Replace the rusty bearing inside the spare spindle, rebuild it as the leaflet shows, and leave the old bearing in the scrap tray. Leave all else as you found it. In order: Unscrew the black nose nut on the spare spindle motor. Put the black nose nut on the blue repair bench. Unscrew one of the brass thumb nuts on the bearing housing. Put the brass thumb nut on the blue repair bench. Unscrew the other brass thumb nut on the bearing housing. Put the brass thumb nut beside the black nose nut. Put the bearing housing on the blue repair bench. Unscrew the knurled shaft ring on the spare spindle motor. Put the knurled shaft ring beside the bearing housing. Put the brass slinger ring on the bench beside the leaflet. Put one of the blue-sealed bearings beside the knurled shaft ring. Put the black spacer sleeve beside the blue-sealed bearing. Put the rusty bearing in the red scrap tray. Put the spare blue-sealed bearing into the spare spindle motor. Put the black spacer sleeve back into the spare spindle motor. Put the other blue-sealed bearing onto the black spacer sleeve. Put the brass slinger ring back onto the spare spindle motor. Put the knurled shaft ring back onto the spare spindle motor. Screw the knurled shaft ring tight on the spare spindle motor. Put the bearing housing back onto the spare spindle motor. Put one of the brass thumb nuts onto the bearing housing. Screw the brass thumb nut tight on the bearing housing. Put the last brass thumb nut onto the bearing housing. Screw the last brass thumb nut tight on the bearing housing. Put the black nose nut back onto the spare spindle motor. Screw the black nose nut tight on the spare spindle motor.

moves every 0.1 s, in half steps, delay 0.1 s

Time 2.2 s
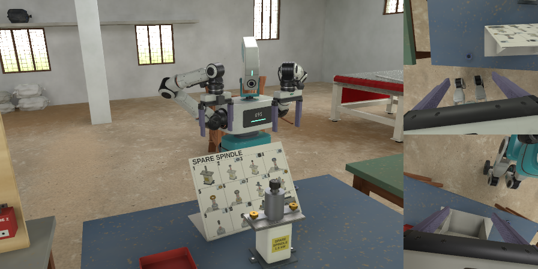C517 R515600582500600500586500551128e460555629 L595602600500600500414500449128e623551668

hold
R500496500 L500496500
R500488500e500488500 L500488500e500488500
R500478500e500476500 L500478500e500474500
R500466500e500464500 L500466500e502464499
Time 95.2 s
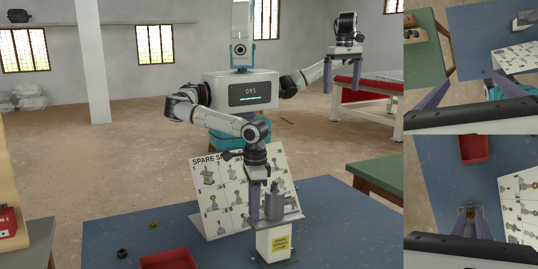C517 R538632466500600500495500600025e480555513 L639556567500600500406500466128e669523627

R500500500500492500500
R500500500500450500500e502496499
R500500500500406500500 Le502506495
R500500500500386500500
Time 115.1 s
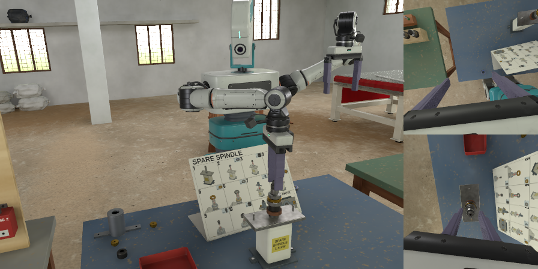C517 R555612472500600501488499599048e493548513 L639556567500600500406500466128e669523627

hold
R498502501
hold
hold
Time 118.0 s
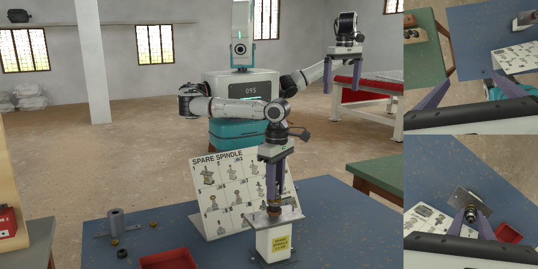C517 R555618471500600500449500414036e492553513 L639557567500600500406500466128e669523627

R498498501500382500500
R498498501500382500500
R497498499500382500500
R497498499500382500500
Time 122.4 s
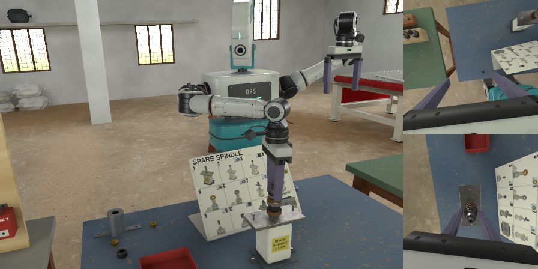C517 R554618471500600500487500599048e492551513 L639556567500600500406500466128e669524627

R500500500500500500460
R500500500500500500460
hold
R500500500500500500490
R500500500500500500490
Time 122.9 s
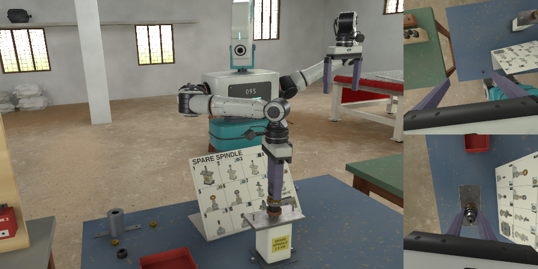C517 R554618471500600500487500599037e492552513 L639556567500600500406500466128e669524627

R500500500500492500490
R500500500500450500500
R500500500500406500500
R500500500500386500500
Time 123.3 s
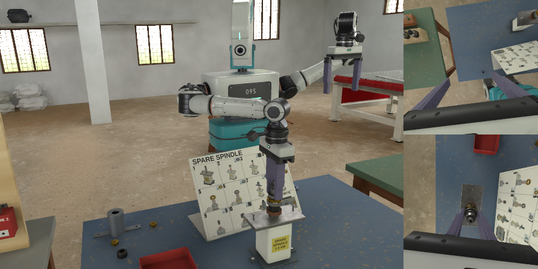C517 R554618471500600500452500588037e492552513 L639556567500600500406500466128e669524627

R501500502500382500500
R501500502500380500500
R501500502500380500500e500494500
R501500502501382502500
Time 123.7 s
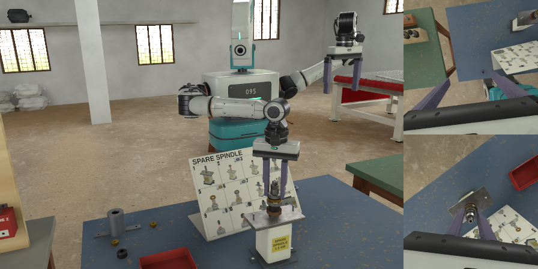C517 R555618471500600500402500517037e492552513 L639556567500600500406500466128e669524627

R501500502501382502500
R499500503500382500500
R499500503501382502500
R498500501501380502500
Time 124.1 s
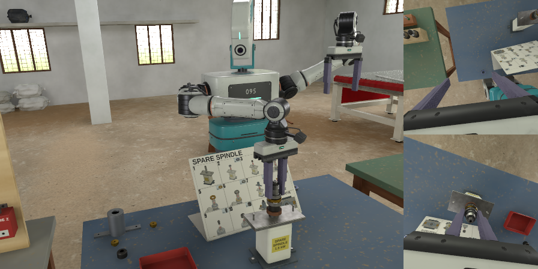C517 R555618471500600500425500434037e492552513 L639557567500600500406500466128e669524627

R498500501501380502500
R498500501501382502500
R498500501501382502500
R498500501500382500500
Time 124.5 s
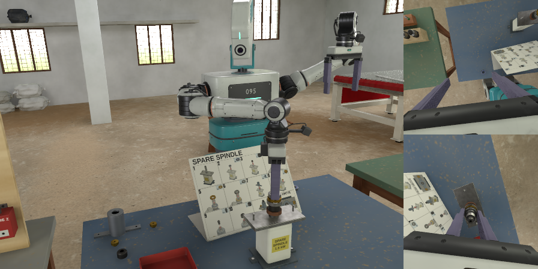C517 R555618471500600500505500400037e492553513 L639557567500600500406500466128e669524627

R498500501500382500500
R498500501501382502500
R497500499501382502500
R497500499500382500500
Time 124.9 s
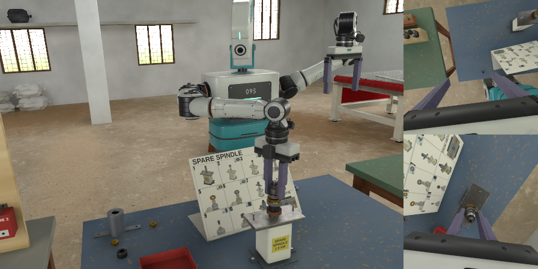C517 R555618471500600500581500441037e492554513 L639556567500600500406500466128e669524627

R497500499500382500500
R499500498500382500500
R499500498500390500511
R499500498498430501500
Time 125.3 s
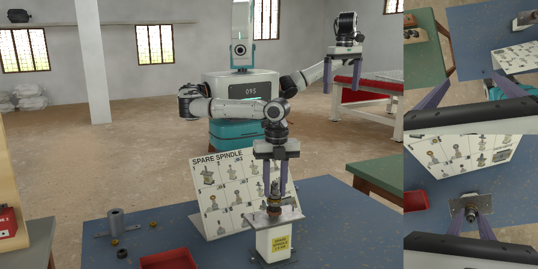C517 R555618472500600500597500524037e492555513 L639556567500600500406500466128e669524627

hold
R499500498500496500500
hold
hold
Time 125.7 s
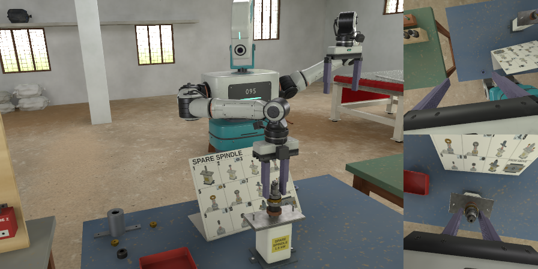C517 R554618471500600500594500535048e492555513 L639556567500600500406500466128e669524627

R501500502500508500500
R501500502500550500500
R500500500500596500500
R500500500500614500500e500490500
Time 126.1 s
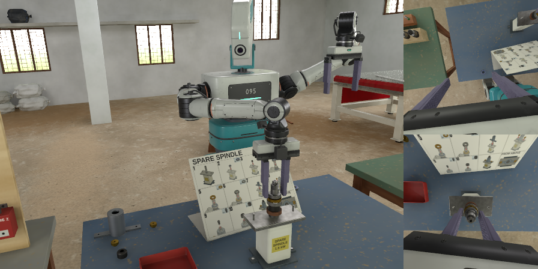C517 R554618471500600500600500498048e492555513 L639556567500600500406500466128e669524627

R500500500500618500500
R502500499500618500500
R500500500500618500500
R500500500500618500500
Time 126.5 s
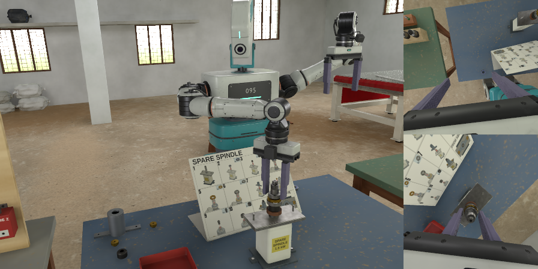C517 R555618471500600500561500421048e492553513 L639557567500600500406500466128e669523627

R500500500500618500500
R500500500500618500500
R500500500498618501500
R500500500498620501500
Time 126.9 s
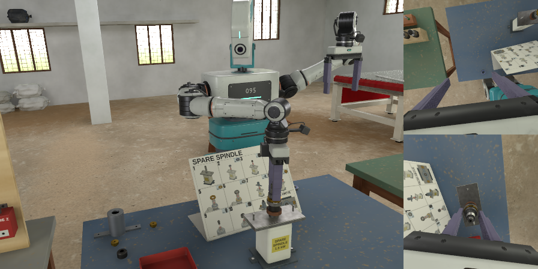C517 R555618471499600500477500403048e492553513 L639556567500600500406500466128e669523627

R500498500499620498500
R500498500499618498500
R500500500500618500500
R500500500500618500500
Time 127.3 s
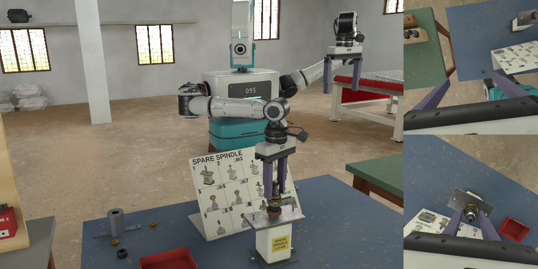C517 R555618471500600500409500458048e492553513 L639556567500600500406500466128e669523627

R500500500500618500500
R500500500500618500500
R500500500500618500500
R500500500500618500500e501488502
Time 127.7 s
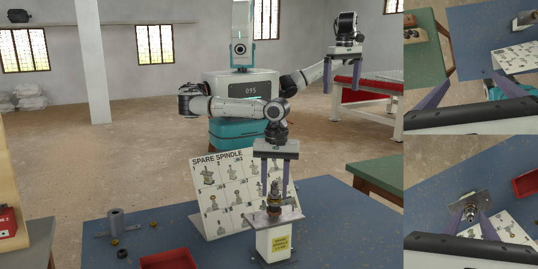C517 R555618471500600500410500544048e492552513 L639556567500600500406500466128e669523627

R500500500500618500500
R500500500500618500500
R500500500500610500460
R500500500500570500460
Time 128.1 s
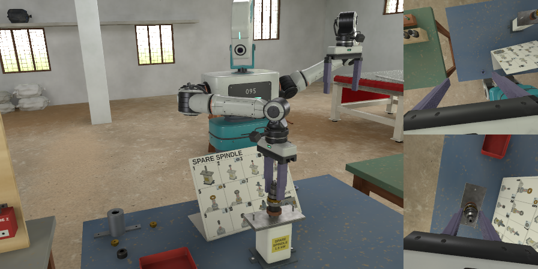C517 R554618471500600500476500597048e492551513 L639556567500600500406500466128e669524627

R500500500500524500460
hold
R500500500500500500490
R500500500500500500490
R500500500500492500490
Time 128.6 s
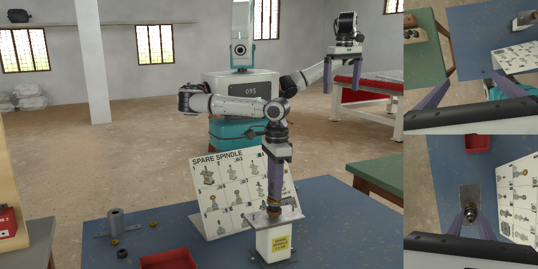C517 R555618471500600500487500599037e492550513 L639556567500600500406500466128e669524627

R500500500500450500500
R500500500500406500500
R500500500500386500500
R500500500501382502500
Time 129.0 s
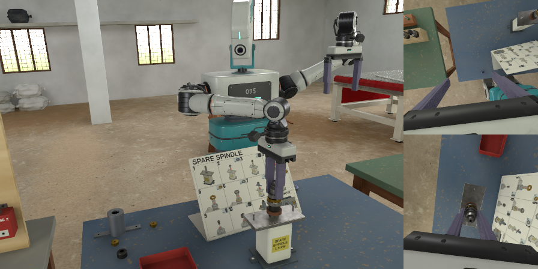C517 R555618471500600500443500582037e492551513 L639556567500600500406500466128e669524627

R500500500501380502500
R500500500500380500500
R500500500500382500500
R500500500501382502500
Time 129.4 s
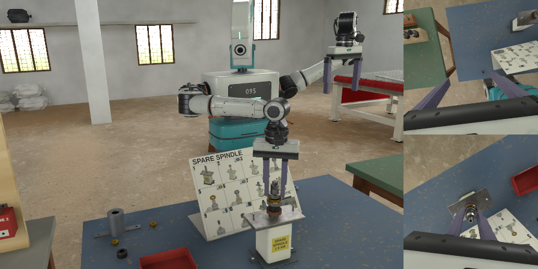C517 R555618471500600500400500506037e492552513 L639556567500600500406500466128e669524627

R500500500501382502500
R498500501500382500500
R498500501500382500500
R498500501500380500500
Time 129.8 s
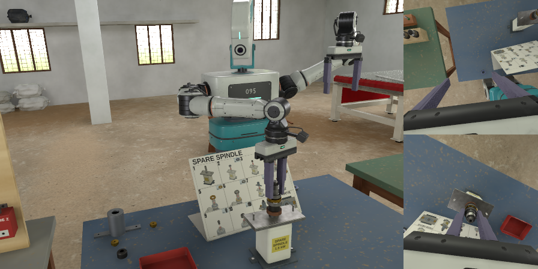C517 R555618471500600500432500426037e492553513 L639557567500600500406500466128e669524627

R498500501500380500500
R498500501501382502500
R498500501500382500500
R498500501500382500500
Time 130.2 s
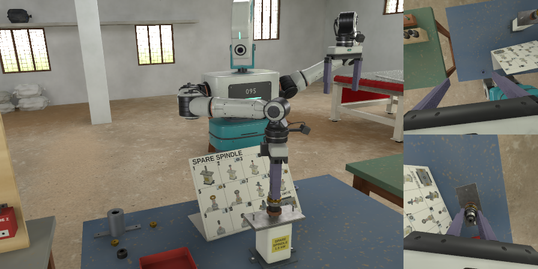C517 R555618471500600500516500401037e492554513 L639557567500600500406500466128e669524627

R498500501500382500500
R500500500498382501500
R500500500498382501500
R500500500500380500500
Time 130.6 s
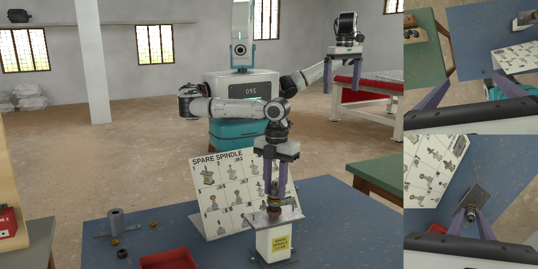C517 R555618471500600500587500450037e492554513 L639556567500600500406500466128e669524627

R500500500500380500500
R500500500500390500500
R500500500500432500500
R500500500500476500500
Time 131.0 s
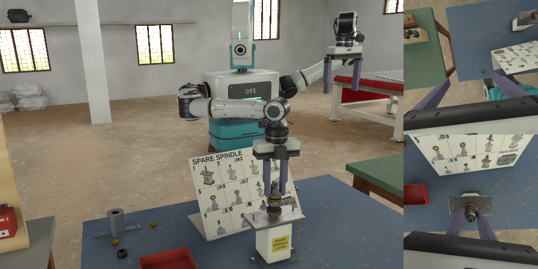C517 R555618471500600500595500530037e492555513 L639556567500600500406500466128e669524627

hold
hold
R500500500500500500512
hold
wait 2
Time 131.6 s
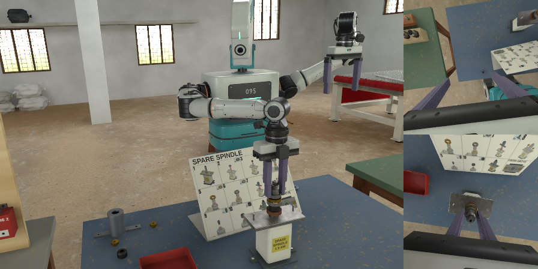C517 R555618471500600500594500534039e492555513 L639556567500600500406500466128e669524627

hold
hold
R500500500500508500500e500492500
R500500500500550500500
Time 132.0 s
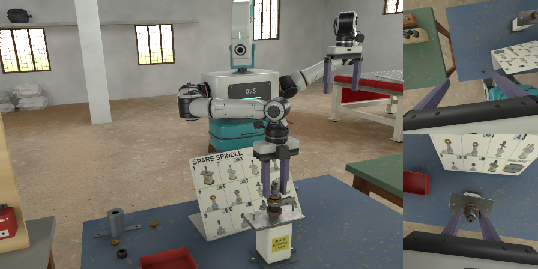C517 R555618471500600500595500532049e492554513 L639556567500600500406500466128e669523627

R500500500500594500500
R500502500500614500500
R500500500500618500500
R500498500500618500500
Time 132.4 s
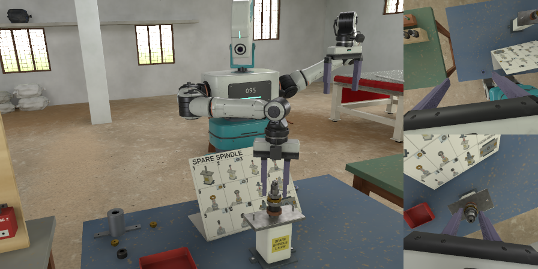C517 R555618471500600500590500455049e492554513 L639557567500600500406500466128e669523627

R500500500500618500500
R500500500500618500500
R500500500500618500500
R500500500500618500500
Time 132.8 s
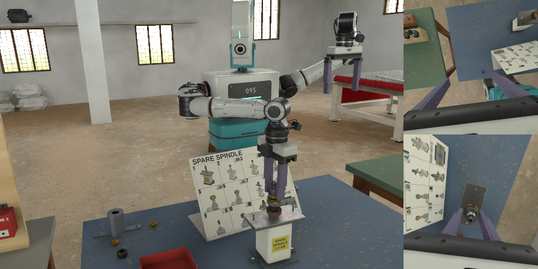C517 R554618471500600500521500402049e492553513 L639556567500600500406500466128e669523627

R500500500497620499500
R500500500497620499500
R500500500500618500500
R500500500500618500500
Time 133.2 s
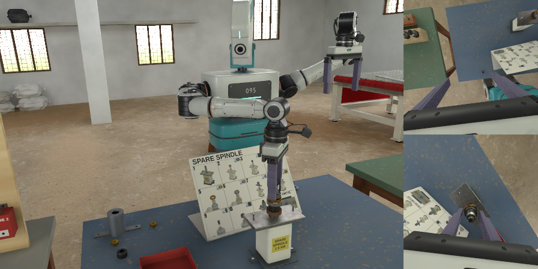C517 R554618471500600500437500423049e492553513 L639556567500600500406500466128e669523627

R502500499500618500500e501490502
R500500500500618500500
R500498500500618500500
R500500500500618500500
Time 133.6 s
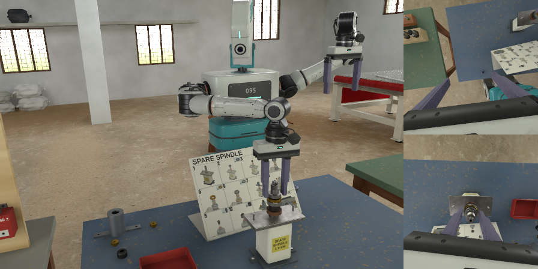C517 R555618471500600500400500501049e492552513 L639556567500600500406500466128e669523627

R500500500500618500500
R500500500500618500500
R500500500500618500500
R500500500500618500500
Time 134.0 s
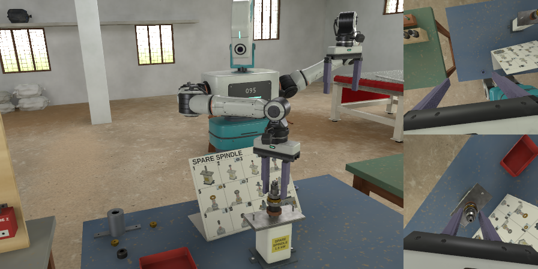C517 R555618471500600500438500579049e492551513 L639556567500600500406500466128e669523627

R500500500500610500460
R500500500500570500460
R500500500500524500460
hold
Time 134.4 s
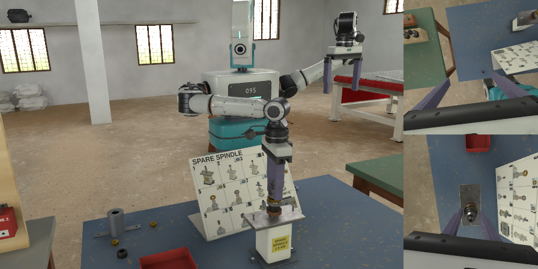C517 R555618471500600500487500599037e492551513 L639556567500600500406500466128e669523627

R500500500500500500463
hold
R500500500500492500500
R500500500500450500500
R500500500500406500500
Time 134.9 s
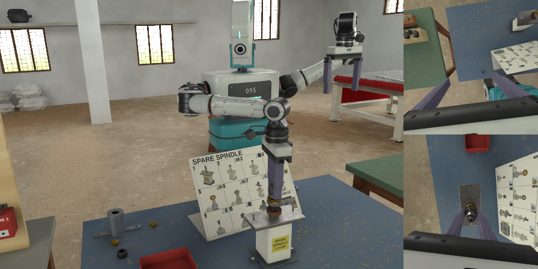C517 R555618471500600500480500598036e492551513 L639556567500600500406500466128e669523627

R500500500500386500500
R500500500500382500500
R500500500500380500500
R500500500500380500500
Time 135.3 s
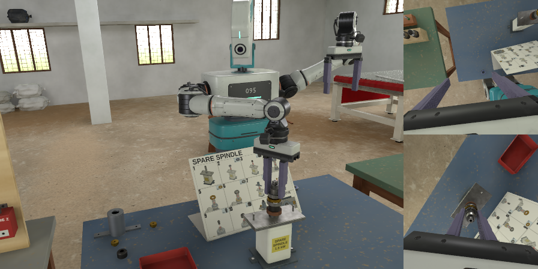C517 R555618471500600500413500549036e492552513 L639556567500600500406500466128e669523627

R500500500500382500500
R500500500500382500500
R500500500500382500500
R500500500500382500500
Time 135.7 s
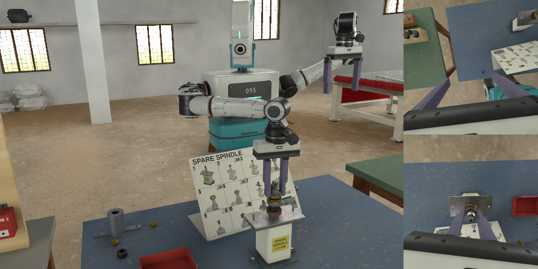C517 R555618471500600500407500463036e492553513 L639556567500600500406500466128e669523627

R500500500500382500500
R500500500500380500500
R500500500500380500500
R500500500500382500500
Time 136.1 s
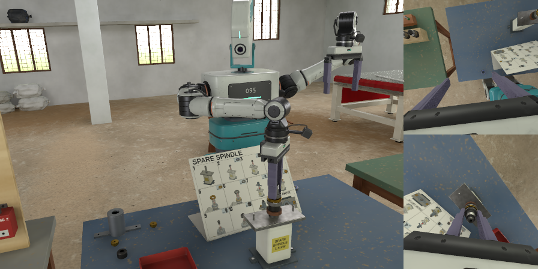C517 R555618471500600500472500404036e492553513 L639556567500600500406500466128e669523627

R500500500500382500500
R500500500500382500500
R500500500500382500500
R500498500500382500500
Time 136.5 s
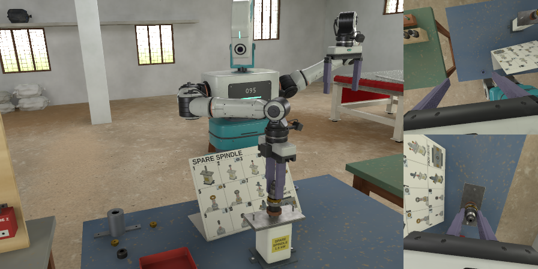C517 R555618471500600500557500418036e492554513 L639556567500600500406500466128e669523627

R500496500500382500500
R500494500500380500500
R500494500500380500500
R500496500501390502500
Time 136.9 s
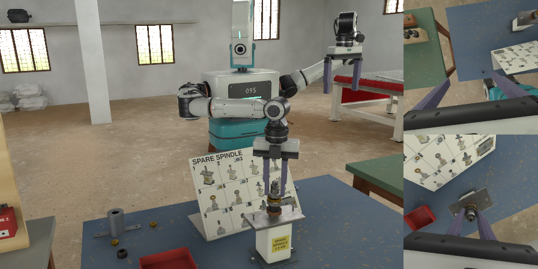C517 R555617471500600500600500494036e492554513 L639556567500600500406500466128e669523627

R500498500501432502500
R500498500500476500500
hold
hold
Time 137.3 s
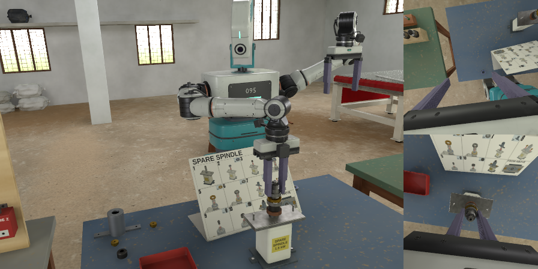C517 R555616471500600500594500535036e492554513 L639556567500600500406500466128e669523627

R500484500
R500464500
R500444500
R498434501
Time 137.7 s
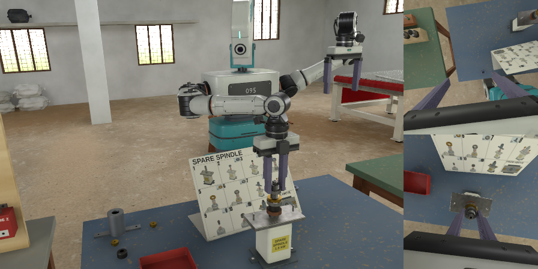C517 R555611471500600500594500534037e493551513 L639556567500600500406500466128e669523627

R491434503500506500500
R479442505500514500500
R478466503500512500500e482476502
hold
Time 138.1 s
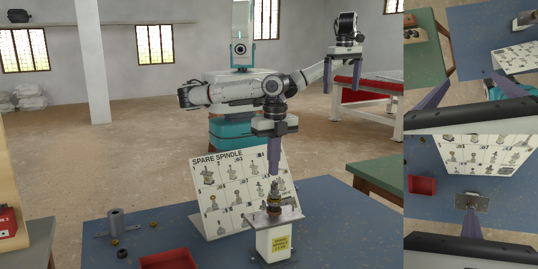C517 R552598472500600500596500529000e490544514 L639556567500600500406500466128e669523627

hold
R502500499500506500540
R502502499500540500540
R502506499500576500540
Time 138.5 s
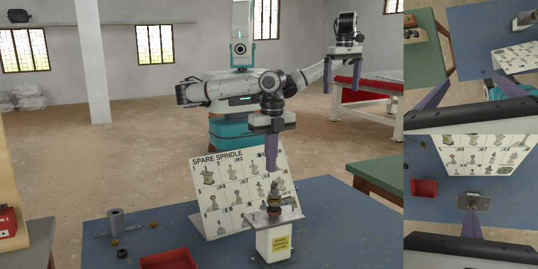C517 R551597472500600500598500522000e490544514 L639557567500600500406500466128e669523627

R502510499500594500540
R504508499500602500540
R504504499500606500540
R504504501500606500540
